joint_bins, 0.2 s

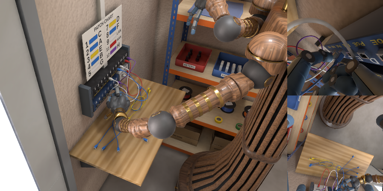R joints -72 103 57 136 -132 -113 -139, 356 -165 592, -19 14 -97, 43 90 5, 195, tips 0 -118 175, 118 0 175, 0 125 171, -125 0 171. L joints 48 76 -131 81 -126 -45 108, 779 119 213, 49 -87 0, 87 49 0, 0, tips 0 -21 147, 20 0 179, 0 24 104, -20 0 179. Torso joints 479. Base. Camera 266 1226 1254, 22 -72 -66, -94 -34 5

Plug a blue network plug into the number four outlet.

128 128 128 128 128 128 128 255 128 128 128 128 128 128 128 128 128 128 128 128 128 128 128 128 128 128 128 0 128 128 130 128 128 128 128 128 128 128 128 128 128 128 128 128
